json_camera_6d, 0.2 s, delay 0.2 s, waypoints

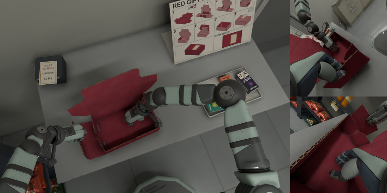R -37 109 1049, 16 30 94, -95 30 6, 28, tips 12 20 104, 17 59 105, 3 61 106, -10 60 102. L -253 164 926, -4 36 93, -90 40 -19, 0, tips 13 -29 103, 17 -39 104, 3 -40 103, -11 -40 103. Base. Camera 1038, 2 -35 -93
{"right": {"position": [-0.037, 0.109, 1.049], "rotation": [0.268, 0.905, -0.330, -0.950, 0.305, 0.065], "gripper": 0.028, "thumb": [0.012, 0.020, 0.104], "index": [0.017, 0.059, 0.105], "middle": [0.003, 0.061, 0.106], "ring": [-0.010, 0.060, 0.102]}, "left": {"position": [-0.253, 0.164, 0.926], "rotation": [0.439, 0.843, -0.310, -0.897, 0.398, -0.191], "gripper": 0.000, "thumb": [0.013, -0.029, 0.103], "index": [0.017, -0.039, 0.104], "middle": [0.003, -0.040, 0.103], "ring": [-0.011, -0.040, 0.103]}, "base": [0.000, 0.000, 0.000]}

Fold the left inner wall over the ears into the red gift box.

{"right": {"position": [-0.034, 0.114, 1.062], "rotation": [0.266, 0.903, -0.336, -0.946, 0.312, 0.088], "gripper": 0.040, "thumb": [0.012, 0.020, 0.104], "index": [0.018, 0.080, 0.106], "middle": [0.002, 0.064, 0.107], "ring": [-0.010, 0.059, 0.102]}, "left": {"position": [-0.192, 0.126, 0.908], "rotation": [0.436, 0.845, -0.309, -0.871, 0.310, -0.381], "gripper": 0.000, "thumb": [0.015, -0.052, 0.094], "index": [0.015, -0.023, 0.096], "middle": [0.004, -0.036, 0.101], "ring": [-0.009, -0.034, 0.099]}, "base": [0.000, 0.000, 0.000]}
